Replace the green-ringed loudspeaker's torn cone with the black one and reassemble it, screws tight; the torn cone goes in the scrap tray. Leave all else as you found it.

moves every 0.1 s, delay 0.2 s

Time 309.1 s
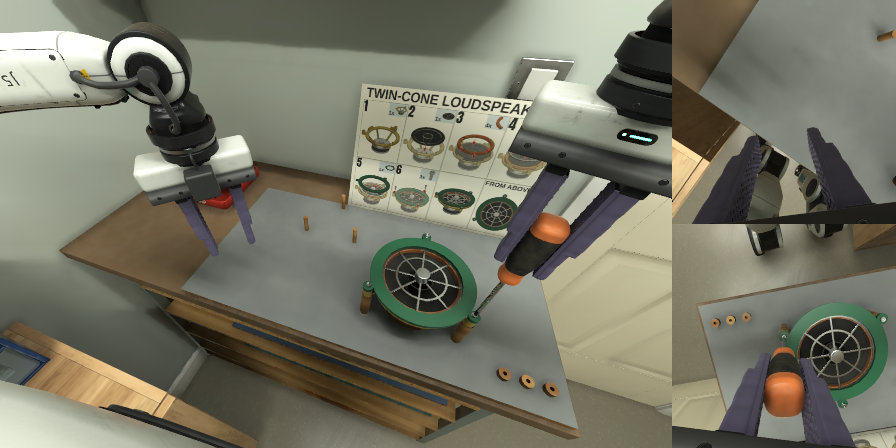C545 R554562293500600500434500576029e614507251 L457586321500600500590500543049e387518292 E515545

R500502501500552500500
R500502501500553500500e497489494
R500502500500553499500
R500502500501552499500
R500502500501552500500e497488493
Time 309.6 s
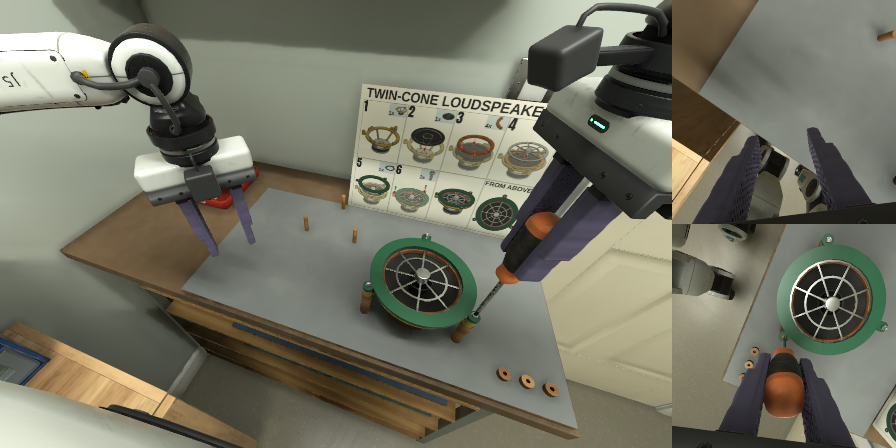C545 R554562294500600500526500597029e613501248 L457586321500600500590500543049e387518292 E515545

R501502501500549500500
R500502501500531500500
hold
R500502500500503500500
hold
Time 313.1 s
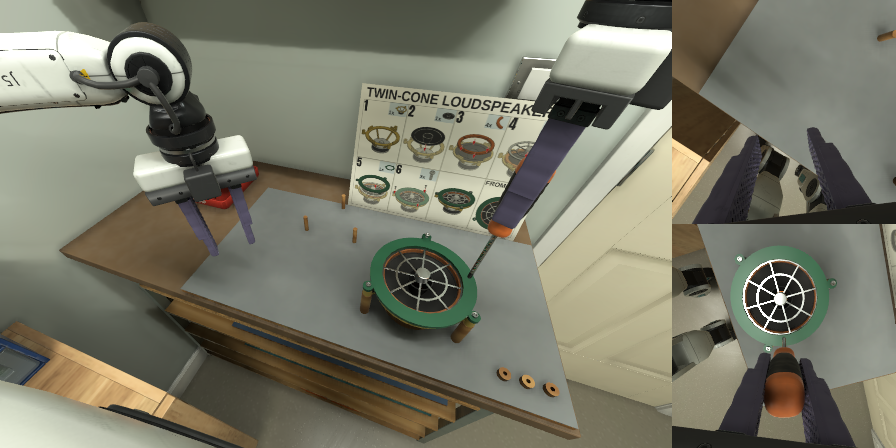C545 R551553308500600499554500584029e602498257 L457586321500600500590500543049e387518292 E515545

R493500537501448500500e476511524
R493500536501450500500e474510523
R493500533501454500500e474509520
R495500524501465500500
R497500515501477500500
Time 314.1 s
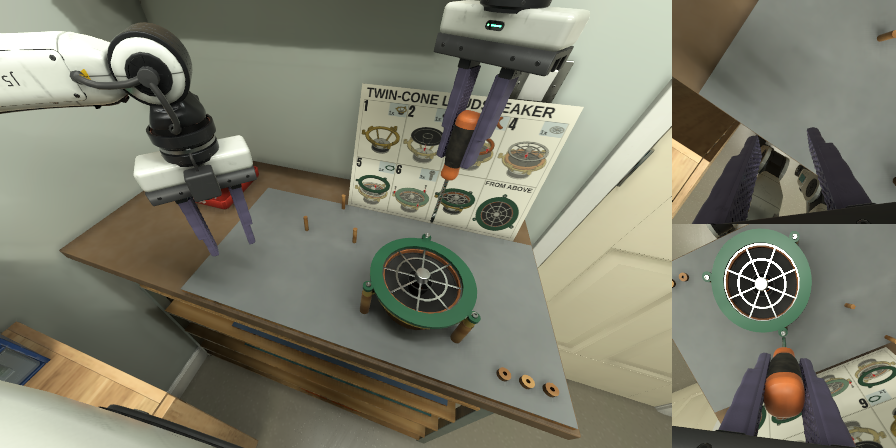C545 R546553334500600500437500578029e584505273 L457586321500600500590500543049e387518292 E515545

R501513500500478500500
R500516500500477500500
R500514500500481500500
R500510499500489500500
R500506499
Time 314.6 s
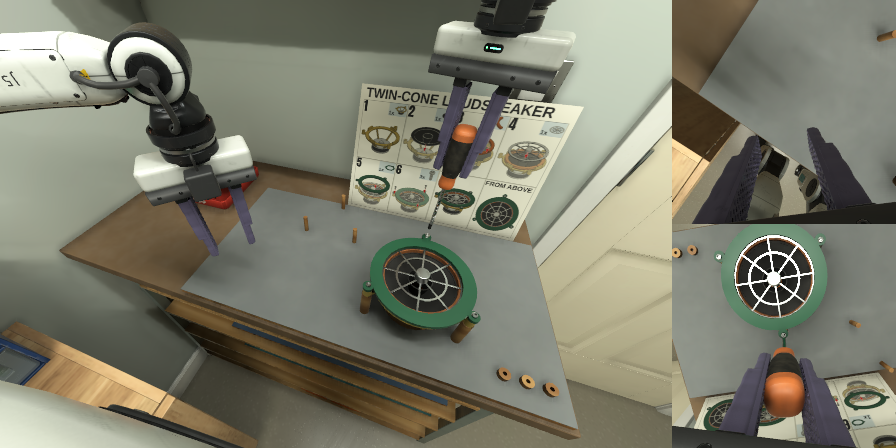C545 R546559334500600500416500554029e587509273 L457586321500600500590500543049e387518292 E515545

R500505500
R500504500
R500502500
hold
hold
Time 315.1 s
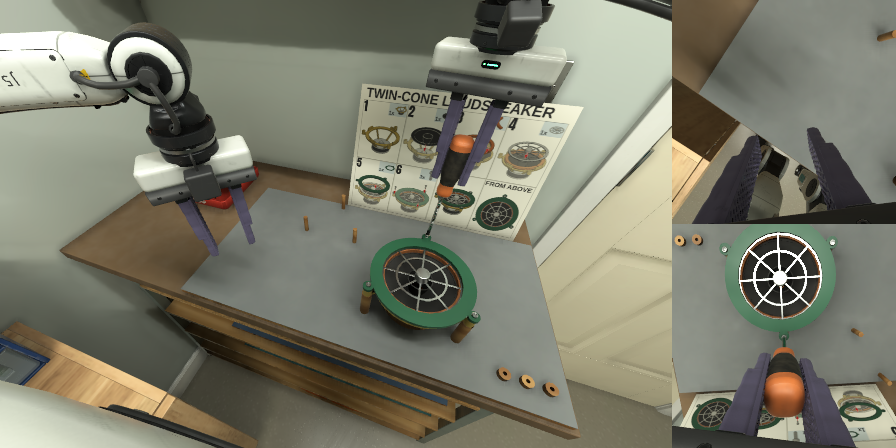C545 R546561334500600500414499552029e588510274 L457586321500600500590500543049e387518292 E515545

R500503501500525500500
R500503501500550500500
R500503500500559500500
R500503500500559500500e499492497
R500502501500559500500
R500502501500560500500
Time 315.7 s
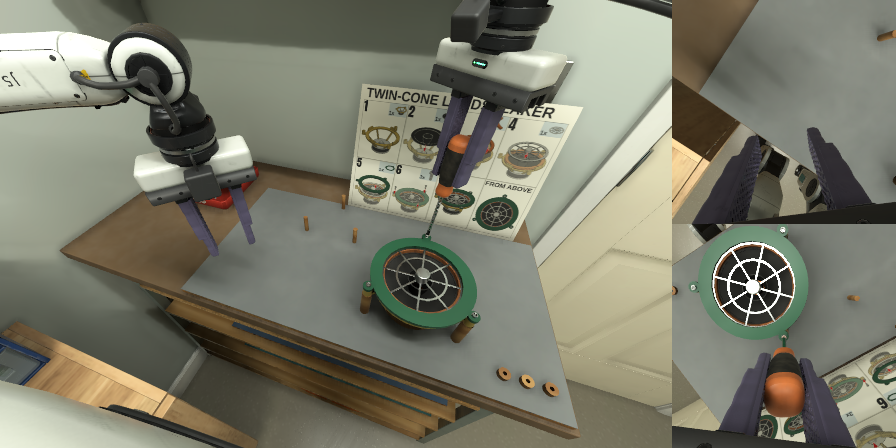C545 R546561334500600500468500595029e587508273 L457586321500600500590500543049e387518292 E515545

R500502501500560500500
R500502501500560500500
R500502500500559500500e496490498
R500502500500559500500
R500502500500560500500
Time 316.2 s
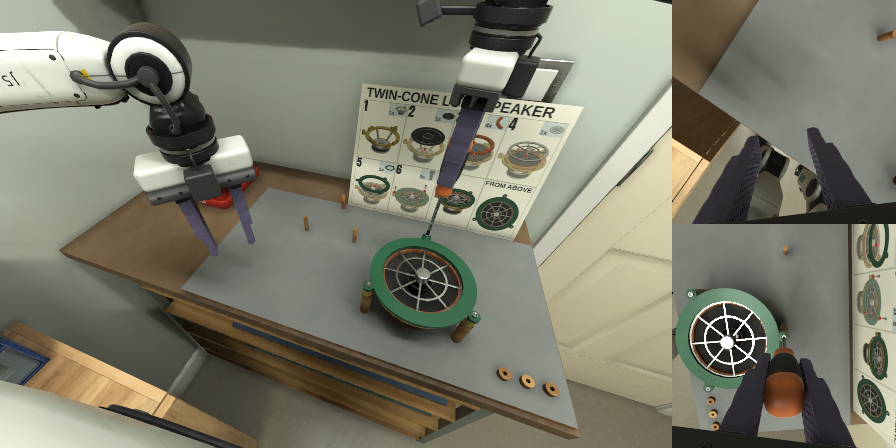C545 R546561334500600500571500570029e586504271 L457586321500600500590500543049e387518292 E515545

R500502501500560500500
R500502501500559500500
R500502501500559500500
R500502501500559500500e493490497
R500502501500559500500
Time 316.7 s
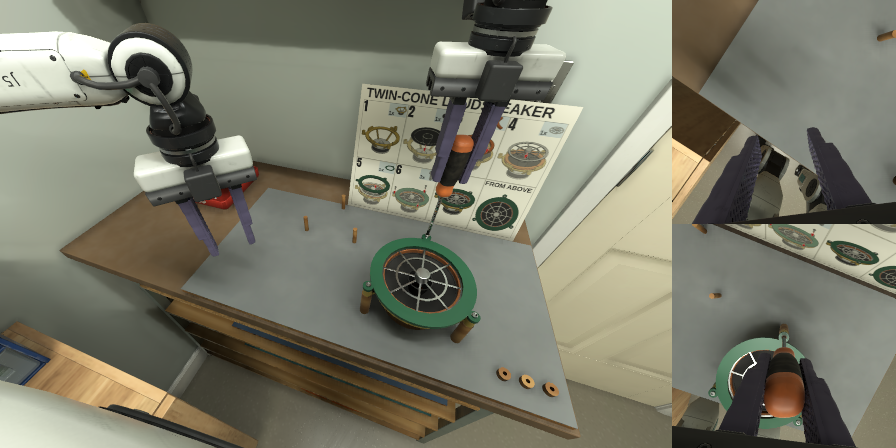C545 R546561334500600500594500467029e584500270 L457586321500600500590500543049e387518292 E515545

R500502500500560500500
R500502500500560500500
R500502500500559500500
R500502501500555500500
R500502501500535500500
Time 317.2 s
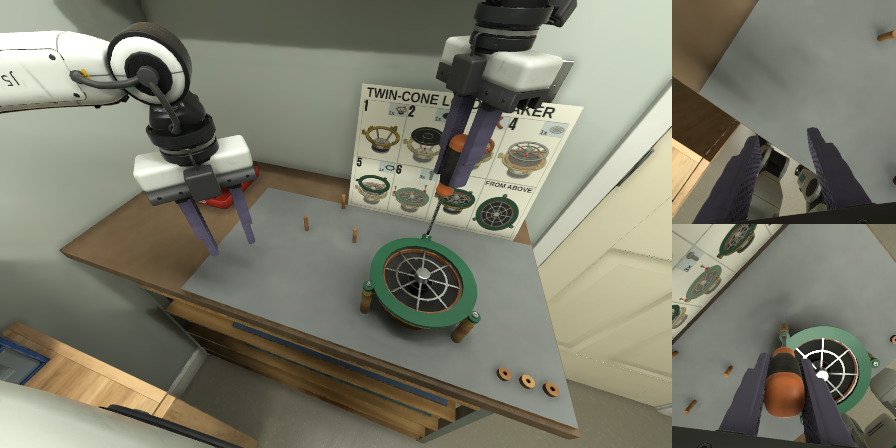C545 R546561334500600500511500401029e581495268 L457586321500600500590500543049e387518292 E515545

hold
R500502501500502500500
hold
hold
R500498500500475500500
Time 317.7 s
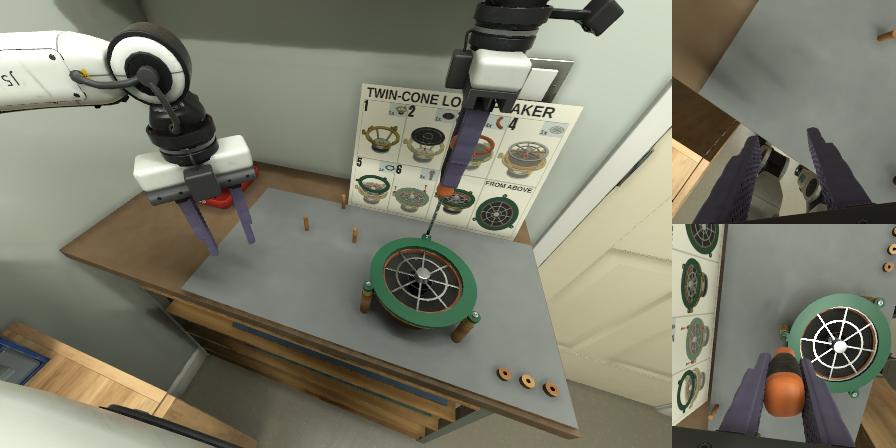C545 R546561334500600500469500405029e580494267 L457586321500600500590500543049e387518292 E515545

R500495500500451500500
R500494500500443500500e504504502
R499497500501443500500e504505502
R499499500501443500500
R500501500500443500500
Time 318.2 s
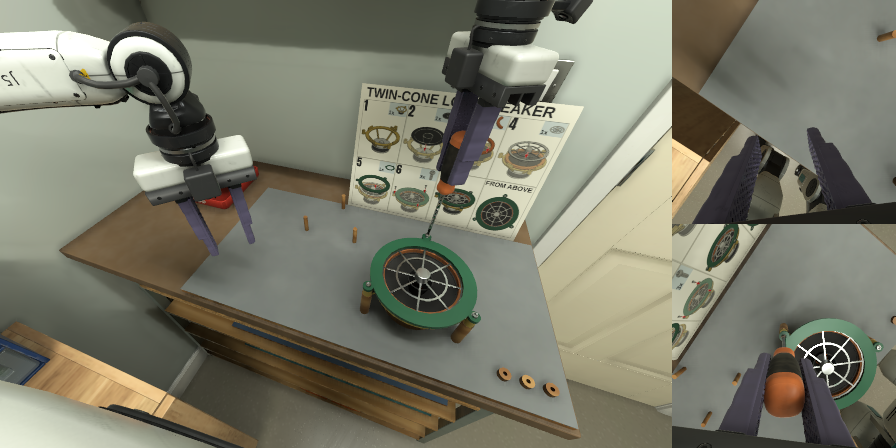C545 R546560334500600500537500407029e582496268 L457586321500600500590500543049e387518292 E515545

R500500500500443500500
R500500500500443500500
R500500500500443500500
R500501500500442500500e502505503
R500500499500442500500
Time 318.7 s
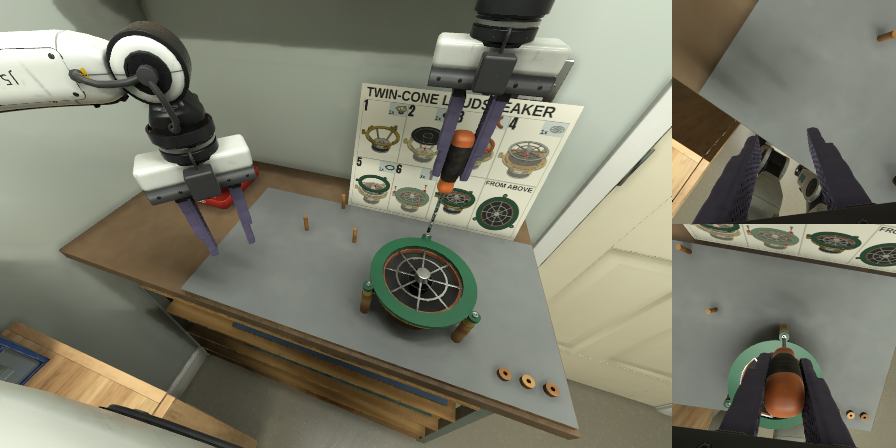C545 R546559334500600500599500490029e584501270 L457585321500600500590500543049e387518292 E515545

R500500499500443500500
R500501500500443500500
R500500500500443500500
R500500500500442500500
R500500500500442500500
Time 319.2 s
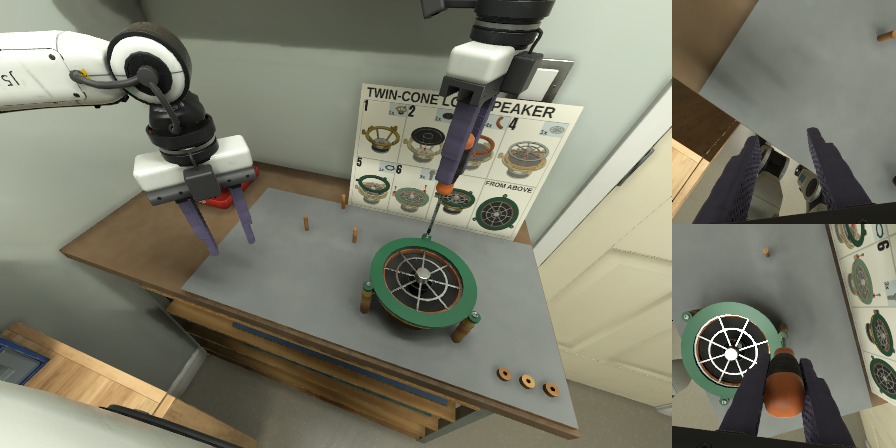C545 R546560334500600500555500583029e586505272 L457586321500600500590500543049e387518292 E515545

R500500499500443500500e501504502
R500500500500443500500
R500500500500442500500
R500500500500442500500
R501500500500443499500
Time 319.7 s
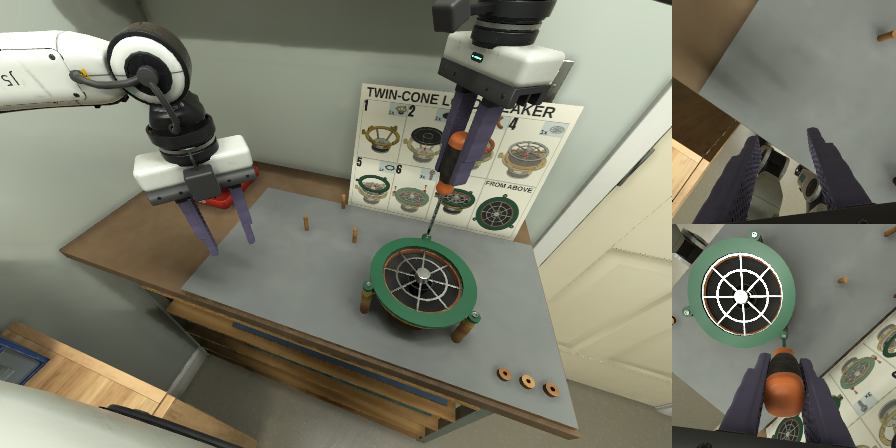C545 R546560334499600500451499587029e587509273 L457586321500600500590500543049e387518292 E515545

R501501500500447499500
R500503500500467500500
R500505500500488500500
R500504500
hold
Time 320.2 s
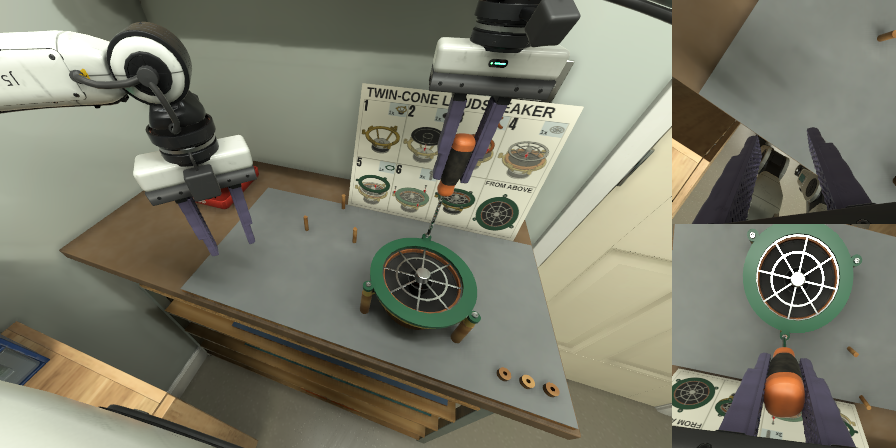C545 R546561334500600500402500522029e588512274 L457586321500600500590500543049e387518292 E515545

hold
R500502500500525500500e499494499
R500502500500549500500
R500502500500557500500
R500502500500558500500
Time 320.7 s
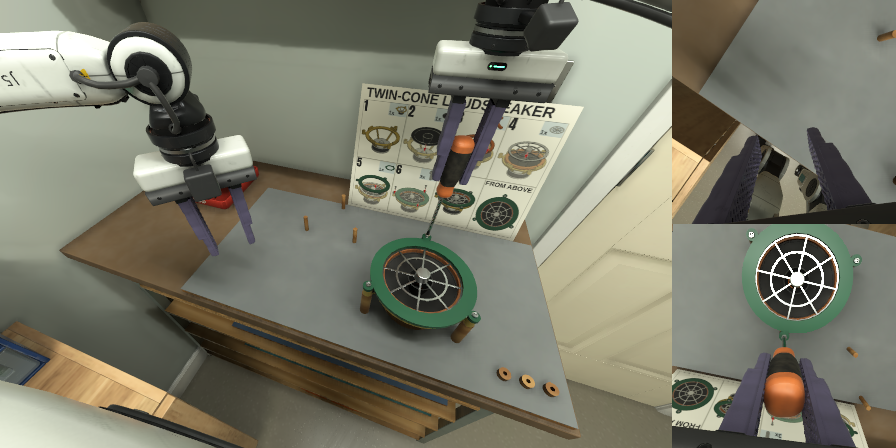C545 R546561334500600500411500545029e588510273 L457586321500600500590500543049e387518292 E515545

R500502500500559500500
R500502500500559500500
R500502501500558500500
R499502501500558500500e496492498
R499502501500559499500
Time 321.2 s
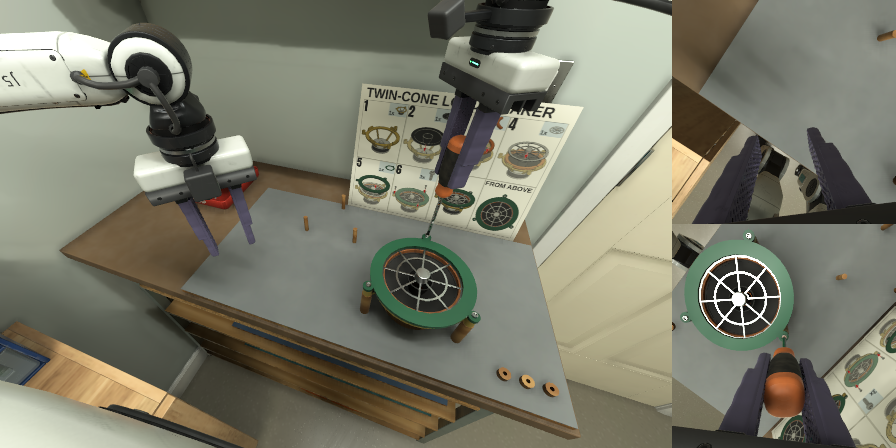C545 R546561334500600500498500600029e587507273 L457586321500600500590500543049e387518292 E515545

R500502500500559500500
R500502500500558500500
R500502501500558500500
R500502501500559500500e497491497
R500502500500559500500
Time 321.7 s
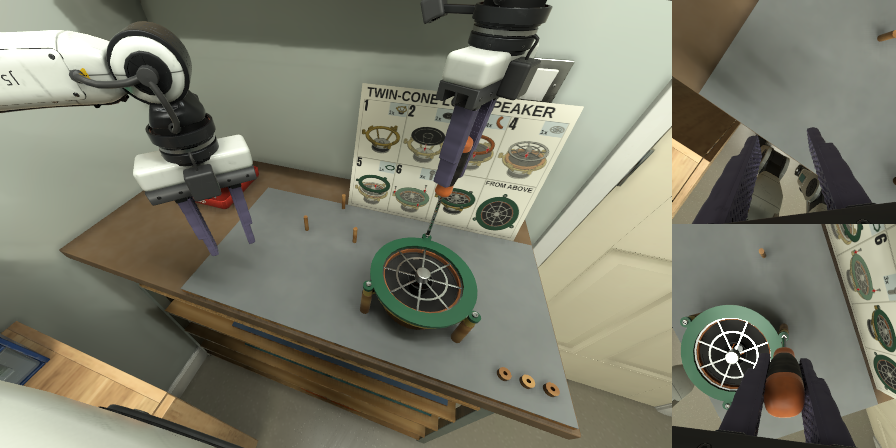C545 R546561334500600500588500548029e585503271 L457585321500600500590500543049e387518292 E515545

R500502500500558500500
R500502500500558500500
R500502501500558500500
R500502501500558500500e493490496
R500502500500558500500
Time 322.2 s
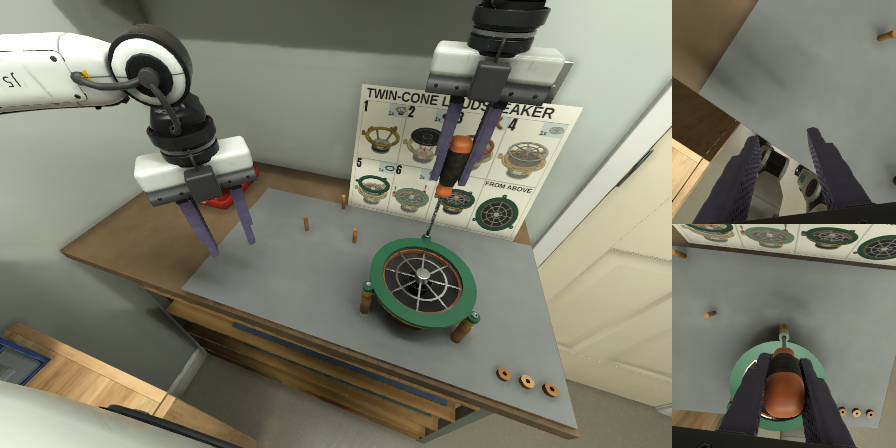C545 R546561334500600500583500444029e584499270 L457586321500600500590500543049e387518292 E515545

R500502500500558500500
R500502500500558500500
R500502500500554500500
R500499500500534500500
R500496501500509500500
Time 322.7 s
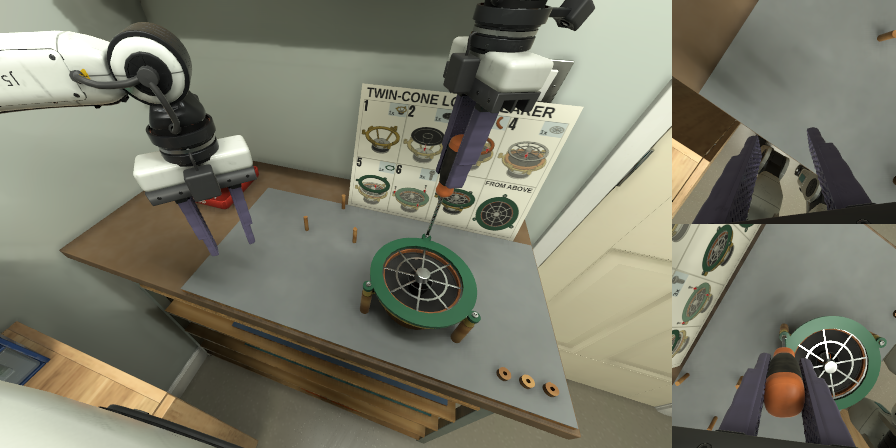C545 R546561334500600500489500401029e581494267 L457586321500600500590500543049e387518292 E515545

R500495501500478500500
R500496500500454500500
R500498500500444500500
R500500500500443500500e504506503
R500501500500443500500
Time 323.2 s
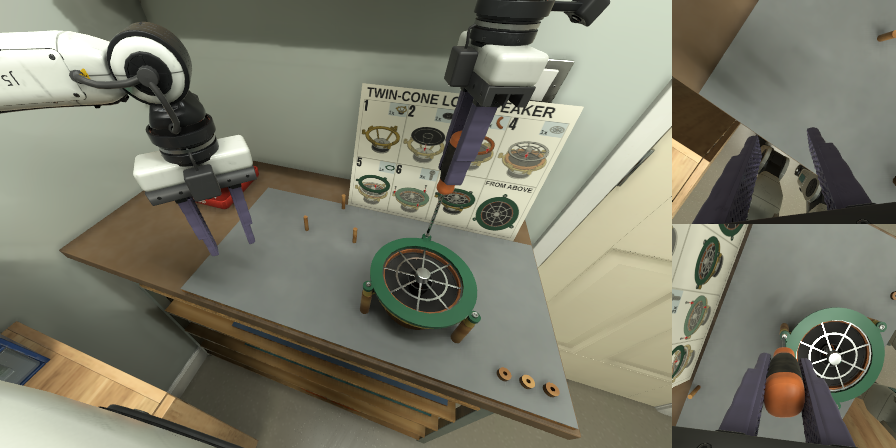C545 R546560334500600500516500401029e582496268 L457586321500600500590500543049e387518292 E515545

R500500500500443500500
R500500500500443500500
R500500500500443500500
R500500499500442500500
R499500500500442500500
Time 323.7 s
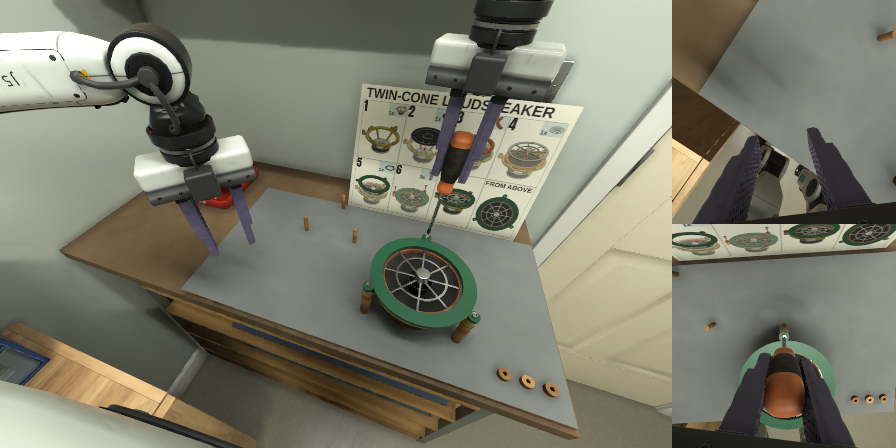C545 R546560334500600500595500468029e584501270 L457586321500600500590500543049e387518292 E515545

R499500500500443500500e502505502
R500500500500443501500
R500500499500442501500
R500501499500442500500
R500500500500443500500
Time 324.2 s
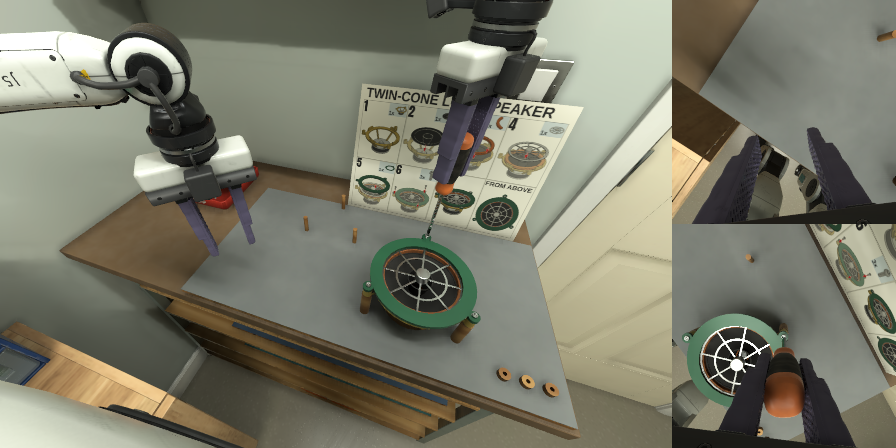C545 R546560334500600500572500570029e586505272 L457586321500600500590500543049e387518292 E515545

R500500500500443500500
R501500500500443500500
R501500500500442500500e501503501
R500500500500442500500
R500500500500443500500
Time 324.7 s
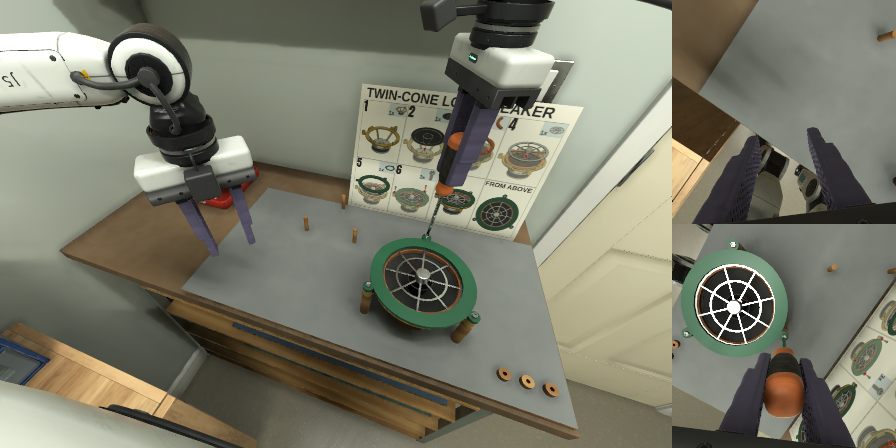C545 R546560334500600500471500596029e587508273 L457586321500600500590500543049e387518292 E515545

R500500500500443500500
R500501500500446500500
R500503500500467499500
R500505500500489499500
R500504500500498500500
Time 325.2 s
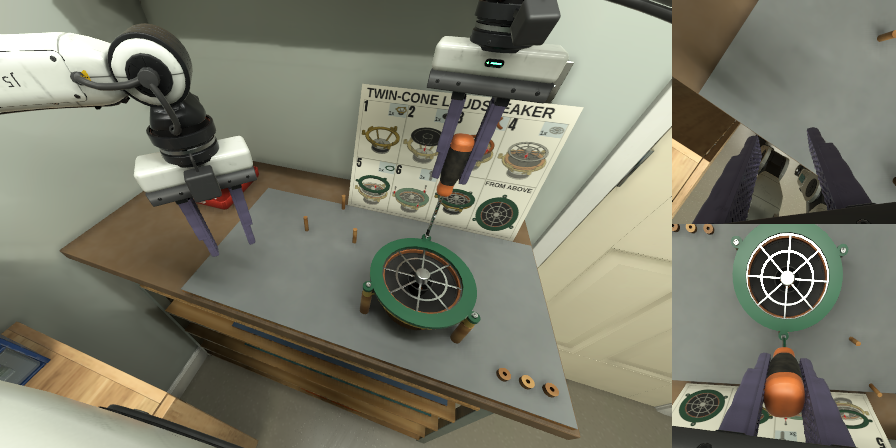C545 R546561334500600500403500525029e587511274 L457586321500600500590500543049e387518292 E515545

hold
hold
R500502500
R500502500500504499500
R500502500500524500500
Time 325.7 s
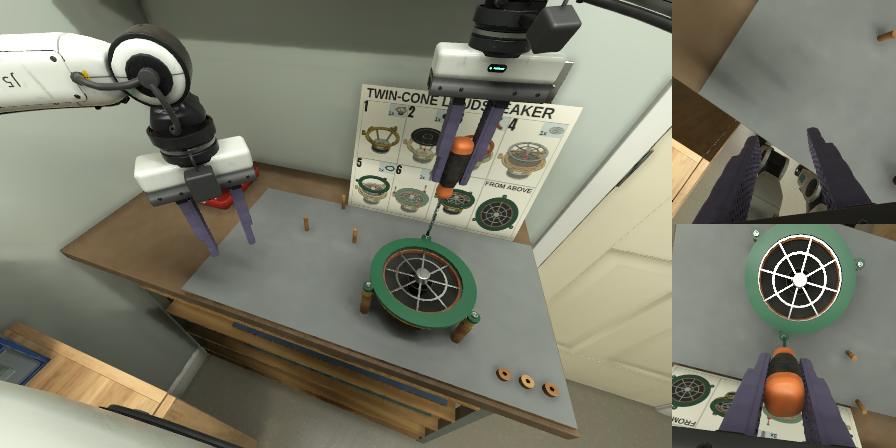C545 R546562334500600500402500521029e588512274 L457586321500600500590500543049e387518292 E515545

R500502500500546500500
R500502500500557500500e499493497
R500502500500559500500
R500502500500558500500
R500502500500558500500
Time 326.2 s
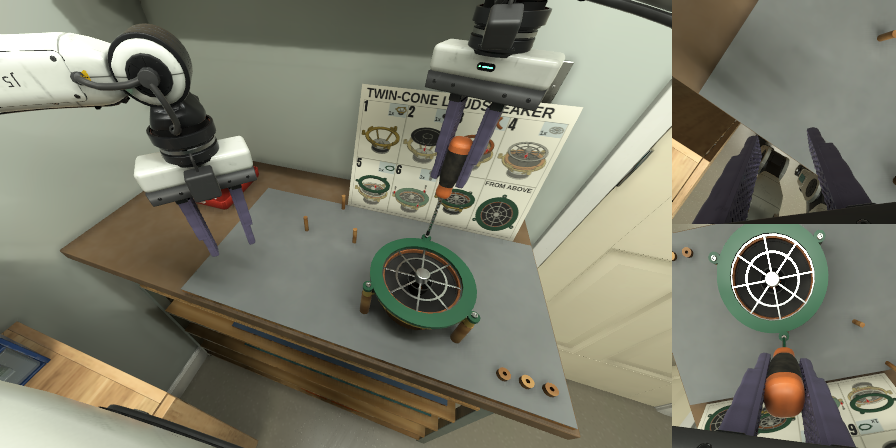C545 R546561334500600500437500578029e587509273 L457586321500600500590500543049e387518292 E515545

R500502500500559500500
R500502501500559500500
R500502501500558499500e496491498
R500502501500558499500
R500502500500559500500
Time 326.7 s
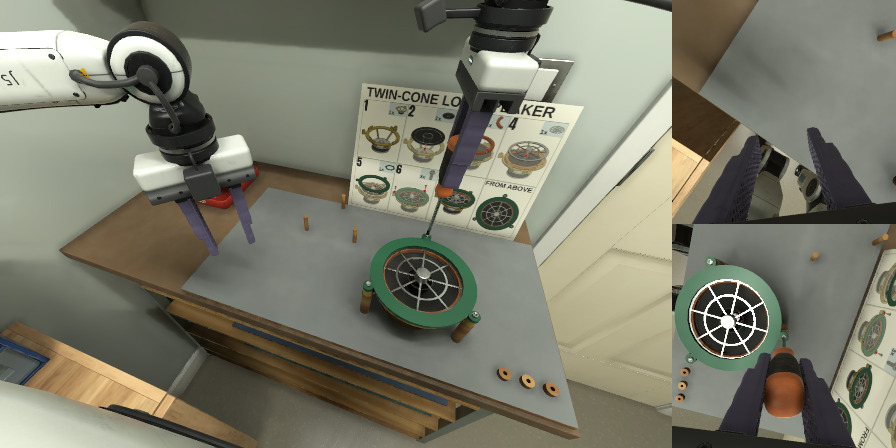C545 R546561334500600500540500592029e586506272 L457585321500600500590500543049e387517292 E515545

R500502500500559500500
R500502500500558500500
R500502501500558500500e496491497
R500502501500558500500
R500502500500559500500
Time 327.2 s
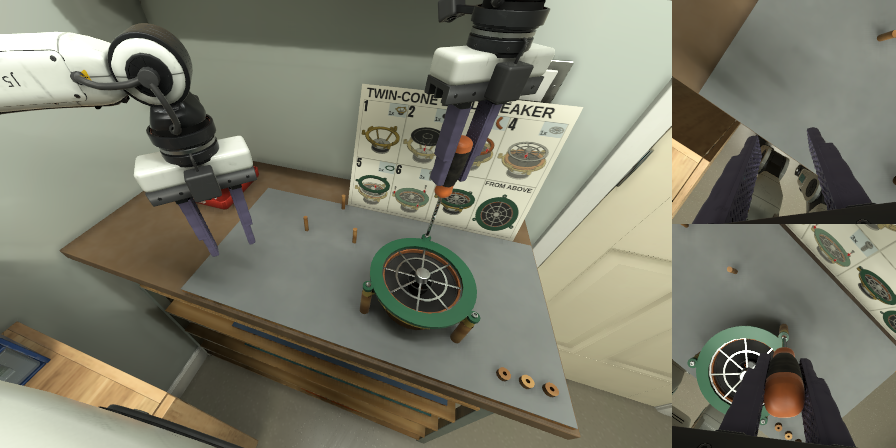C545 R546562334500600500600500507029e585502271 L457586321500600500590500543049e387518292 E515545

R500502500500558500500
R500502500500558500500
R500502501500558500500e493490496
R500502501500558500500
R500502500500558500500
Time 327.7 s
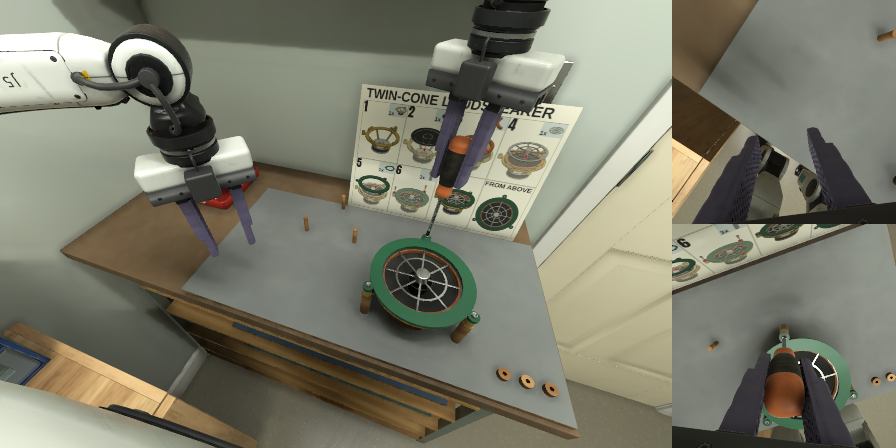C545 R546562334500600500551500414029e583497269 L457586321500600500590500543049e387518292 E515545

R500502500500554500500
R500499500500534500500
R500496501500508500500
R500495501500478500500
R500496500500455500500
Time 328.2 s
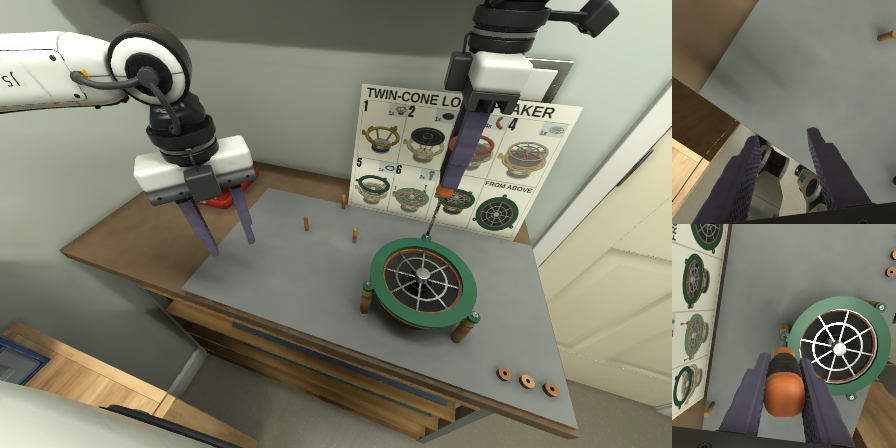C545 R546561334500600500471500404029e580494267 L457586321500600500590500543049e387518292 E515545

R500498500500445500500
R500499500500443500500
R500500500500442500500e504506502
R500500500500442500500
R499501500500443500500
